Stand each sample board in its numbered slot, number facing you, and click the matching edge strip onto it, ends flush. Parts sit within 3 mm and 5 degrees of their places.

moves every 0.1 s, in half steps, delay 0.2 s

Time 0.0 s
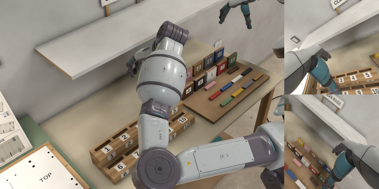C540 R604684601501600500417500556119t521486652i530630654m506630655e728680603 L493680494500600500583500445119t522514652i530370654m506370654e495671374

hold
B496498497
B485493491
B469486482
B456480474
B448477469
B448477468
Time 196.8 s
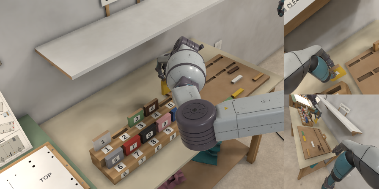C540 R685684618500600500401500514119t521486652i530630654m506630655e790686563 L513716537498600503566504425010t521458653i531428655m505428655e528657397

L489500463e505494461
L493516480e503502479
L498530492e502510492
L499528497e502510497
L500516500
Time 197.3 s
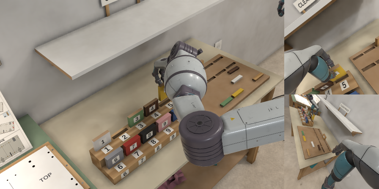C540 R685684618500600500401500514119t521486652i530630654m506630655e791686563 L511716525498600503566503425010t521458653i531428655m505428655e528656388

hold
hold
hold
L500500500
hold
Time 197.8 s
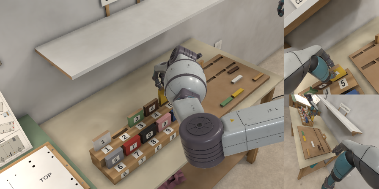C540 R685684618500600500401500514119t521486652i530630654m506630655e790686563 L511719525498600502567503425010t521458653i531428655m505428655e529657388

hold
L502506501502500501500
L502514501
L502516501502500501500
L499512502
L500510500
L500508500
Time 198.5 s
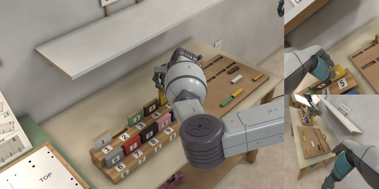C540 R685684618500600500401500514119t521486652i530630654m506630655e791686563 L511721525497600503567504425010t521458653i531428655m505428655e529659388

L500508500
L500508500t501484495i499511496m501507497
hold
L500502500
hold
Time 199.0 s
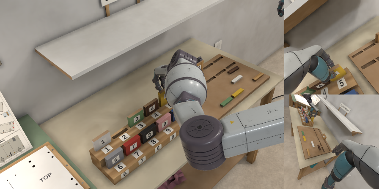C540 R685684618500600500401500514119t521486652i530630654m506630655e791686563 L511724525497600503567504425010t521458653i530428655m506428655e529660388

hold
L500510500
L500518500
L500524500
L500518500
L500514500
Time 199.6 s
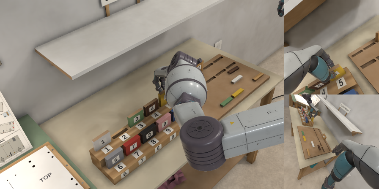C540 R685684618500600500401500514119t521486652i530630654m506630655e791686563 L510726525497600503567504425010t521458653i530428655m506428655e529661388

L500508500t501487496i499508497m500505498
Lt500496499i500503499m500502499
Lt500501500i500499500m500499500
hold
Li500499500m500499500
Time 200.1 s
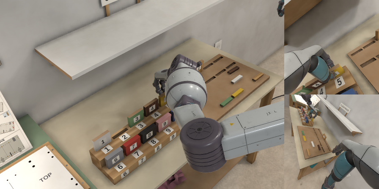C540 R685684618500600500401500514119t521486652i530630654m506630655e791686563 L511729525497600503566504425013t521460653i530427655m506427655e530662388

Lt500501500i500499500m500499500
Lt500503500i500497500m500497500
Lt500505500i500496500m500496500
Lt500503500i500496500m500496500
Lt501500500
Lt500498500
hold
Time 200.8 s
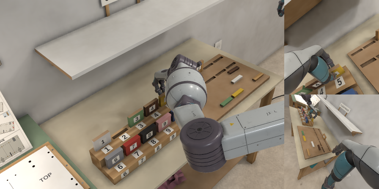C540 R685684618500600500401500514119t521486652i530630654m506630655e791686563 L511729525497600503567504425022t521464653i530422655m506422655e530662388

L500496500m500500499
L500482500
L502468501e496480500
L506464506
L513468517
L527476537
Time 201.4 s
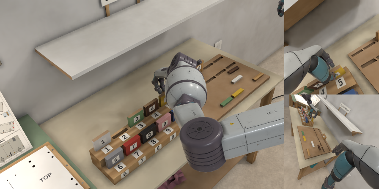C540 R685684618500600500401500514119t521486652i530630654m506630655e790686563 L511724525497600503567505426021t521462653i530422655m506422654e529659388

L538482557t500501500i500499499m500499500
L551494579t500502500i500498499m500498500e495508579
L558500590498500499500i500498500e498508594
L564506596e502512603
L561508597498500499500e508514605
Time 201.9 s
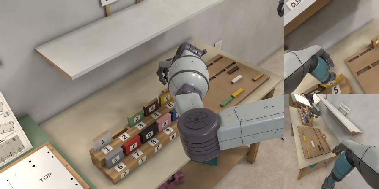C540 R685684618500600500401500514119t521486652i530630654m506630655e791686563 L520720538498600503567504425023t521464653i530420654m506420654e528660404

L561512597498500499500e514516606
L559508597498500499500e519514606
L561512597e523514607
L561512597498500499500e528512605
L560508598e533508605
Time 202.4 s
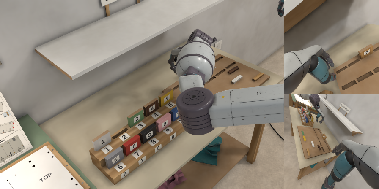C540 R685684618500600500401500514119t521486652i530630654m506630655e791686563 L535722563499600501567501425025t521464653i530419655m506420654e532664431

L559508597e538508604
L560512596500500500500e542508602
L558510595e547506597
L553514587e548508589
L546518576e546510576
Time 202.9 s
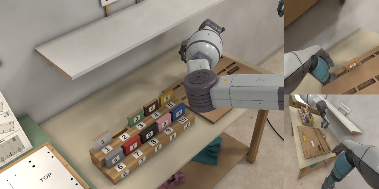C540 R685684618500600500401500514119t521486652i530630654m506630655e791686563 L551725588501600500567499425025t521464653i530419655m506420654e542666458

L532526552
L519528530
L507530511
L501530503
L500520500
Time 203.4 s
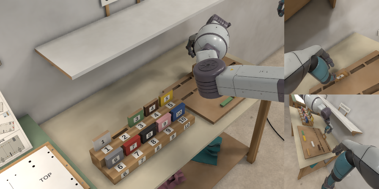C540 R685684618500600500401500514119t521486652i530630654m506630655e791686563 L560731602500600500567499426025t521464653i530419655m506420654e550669470

L500508500500500500500
hold
hold
hold
L498510499
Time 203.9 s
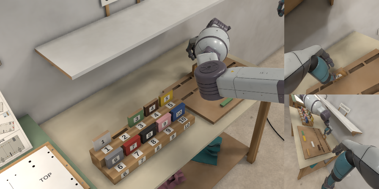C540 R685684618500600500401500514119t521486652i530630654m506630655e791686563 L560734602500600500567500425025t521464653i530419655m506420654e551670470

L498520499
L500530500
L500530500t500497500i500502500m500501500e503510502
L500528500t500494500i500506500m500505500e503508502
L500520500t500494500
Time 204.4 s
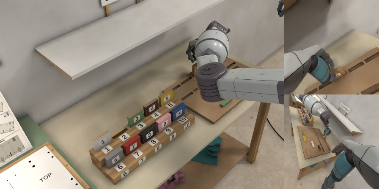C540 R685684618500600500401500514119t521486652i530630654m506630655e790686563 L560739602500600500567499425024t521464653i530420655m506420654e552673470

L500514500t500495500i500506500m500505500
L500508500t500495500i500506500m500505500
L500504500t500500499i500501500m500505500
Lt500496499i500503499m500501500
Lt501489497i500507498m500501499
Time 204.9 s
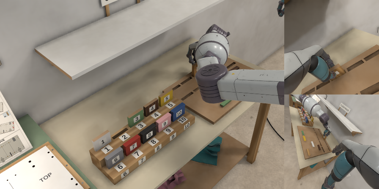C540 R685684618500600500401500514119t521486652i530630654m506630655e790686563 L560742602500600500567500425012t521459654i530427655m506427655e552674470

Lt502482495i499510497m500503498
Lt502482494i499511496m500505497
Lt502482494i499512495m500506497
L500496500
L498490499t502483495m501506498
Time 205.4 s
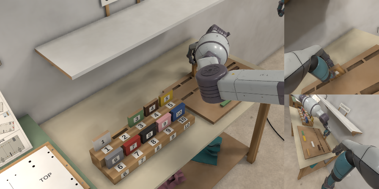C540 R685684618500600500401500514119t521486652i530630654m506630655e790686563 L560742602500600500567500425010t521457653i530427655m505426654e552674470

L500480500
L500474500
L500470500
L500474500
L502482501
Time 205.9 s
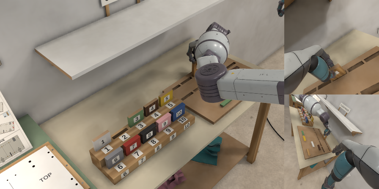C540 R685684618500600500401500514119t521486652i530630654m506630655e790686563 L560739602500600500567500426010t521457653i529427655m506427655e552673470

hold
hold
hold
L492490490
L481478477e480484479
L463468457e466478459
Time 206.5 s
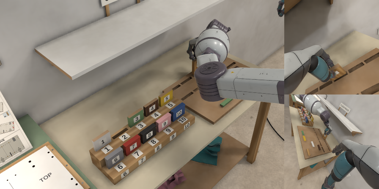C540 R685684618500600500401500514119t521486652i530630654m506630655e791686563 L560736602500600500567500425010t521457653i529427655m506427655e551671469

L448468439e457480440
L430466419e448480418
L417464404e444478402
L409462398e448476392
L410466396e454478389
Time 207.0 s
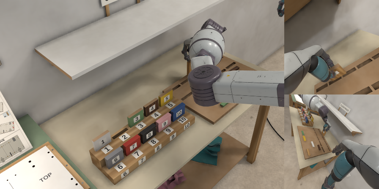C540 R685684618500600500401500514119t521486652i530630654m506630655e790686563 L547728588500600500567500426010t521457653i529427655m506427655e539666452

L410466396e461476389
L410468393e466476389
L410468393e472474390
L410470393e478476392
L412468394500500500500e484474393
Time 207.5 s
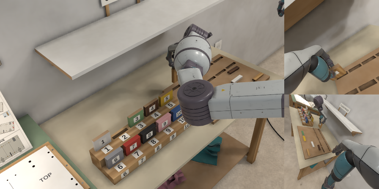C540 R685684618500600500401500514119t521486652i530630654m506630655e790686563 L524719562500600500567500425010t521457653i529427655m506427655e529660423

L410468393e490474394
L412468394e496474397
L412470394e500476402
L413474393499500502500e505478405
L411470392e507476409
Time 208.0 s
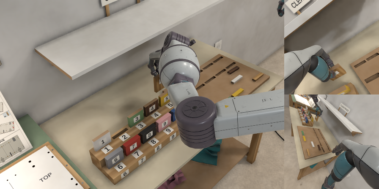C540 R685684618500600500401500514119t521486652i530630654m506630655e790686563 L502711534499600501567501425010t521457653i529427655m506427655e527654396

L413468393e511476414
L414474391e513480419
L413472393e516478421
L415478392e518480427
L419480397
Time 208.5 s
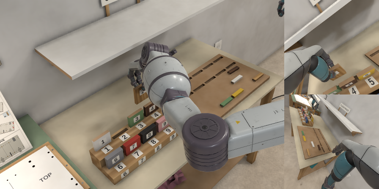C540 R685684618500600500401500514119t521486652i530630654m506630655e790686563 L479704507498600500566501425010t521457653i529427655m506427655e530648374

L428490402
L443502420
L458516438
L472536460
L483548474
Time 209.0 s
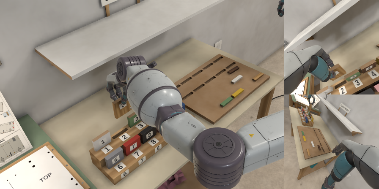C540 R685684618500600500401500514119t521486652i530630654m506630655e790686563 L462702483499600500566501425010t521457653i529427655m506427655e534647362

L494562487e503510495
L497566494
L499556497
L502540501
L502520501
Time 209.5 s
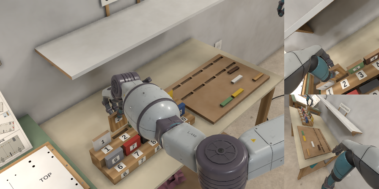C540 R685684618500600500401500514119t521486652i530630654m506630655e790686563 L458715478499600500566501425010t521457653i529427655m506427655e535650361

hold
hold
hold
hold
L500506500500498500500t503483495i500511497m500507497
L501510498
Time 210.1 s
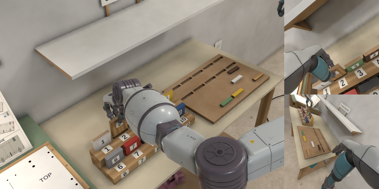C540 R685684618500600500401500514119t521486652i530630654m506630655e790686563 L458719478498600500567501425010t521457653i529427655m506427655e535651361

L501512498
L500510500
L500510500
L500508500
L500508500
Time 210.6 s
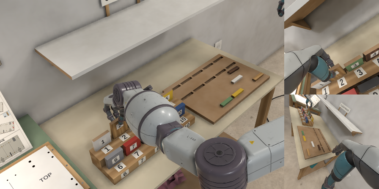C540 R685684618500600500401500514119t521486652i530630654m506630655e790686563 L459722478499600500567501426010t522457653i530427655m506427654e535652361

L500510500
L500512500
hold
hold
hold
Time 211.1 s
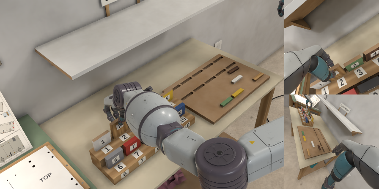C540 R685684618500600500401500514119t521486652i530630654m506630655e790686563 L458723478498600500567501426010t522457653i530427655m506427654e535652361

L501496498
L501488498
L500484500
L499484502
L501490503
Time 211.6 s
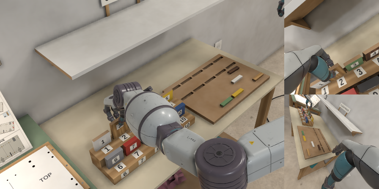C540 R685684618500600500401500514119t521486652i530630654m506630655e790686563 L458722477498600500567501426010t522457653i530427655m506427654e535652361

Lt501483495i500512496
L499500502
hold
L500502500
hold
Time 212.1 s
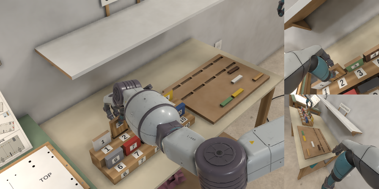C540 R685684618500600500401500514119t521486652i530630654m506630655e790686563 L458721478498600500567501426010t522457654i530427655m506427654e535652361

hold
L500498500
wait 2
L500504500502502501500
L500506500
L501510498
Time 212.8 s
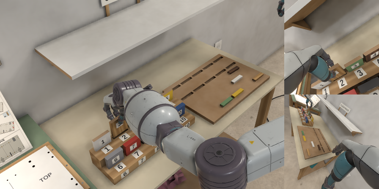C540 R685684618500600500401500514119t521486652i530630654m506630655e790686563 L458721478498600500567502426010t522457654i531428655m506427654e535652361

L500508500
L500510500
L500508500
L500510500
L500510500t500483494m500506497
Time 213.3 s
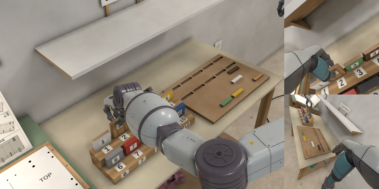C540 R685684618500600500401500514119t521486652i530630654m506630655e790686563 L458723478498600501566502425010t522457654i531428655m506427654e535653361

hold
hold
hold
L501510498
L501520498
L500524500
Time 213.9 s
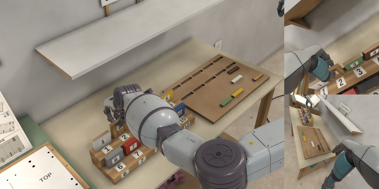C540 R685684618500600500401500514119t521486652i530630654m506630655e790686563 L458725478498600501567502425010t522457653i531428655m505427654e535653361

L499518502
L500512500
L500508500t500487496i499508497m501504498
Lt500496499i500503499m500501499e500494500
Lt500501500i500499500m499500500
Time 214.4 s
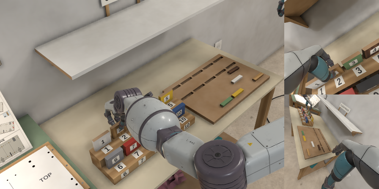C540 R685684618500600500401500514119t521486652i530630654m506630655e790686563 L458729478498600501567502425010t522457653i531428655m505427654e535655362

Lm499500500
Li500499500m500499500
Lt500500499i500499500
Lt500503500i500497500m501497500
Lt500505500i500496500m500496500
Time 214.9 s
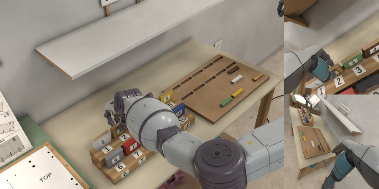C540 R685684618500600500401500514119t521486652i530630654m506630655e790686563 L458730478498600501567502425014t521460654i530426655m505426654e535654362

Lt500503500
Lt500501500m500499500
Lt500499500i500499499
hold
L500496500i499500500
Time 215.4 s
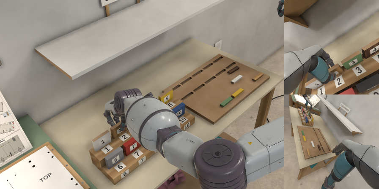C540 R685684618500600500401500514119t521486652i530630654m506630655e790686563 L458730478498600501567502425021t521463653i530422655m505422654e535654362

L500488500
L500478500
L501470498
L501466498
L502470501
